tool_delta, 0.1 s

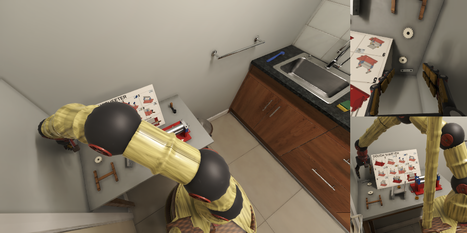R -523 723 332, -23 94 25, -73 0 -68, 85. Base. Camera 1732, 0 82 57, 100 -1 0

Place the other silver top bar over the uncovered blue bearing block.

R459497542500498501500 B500500500
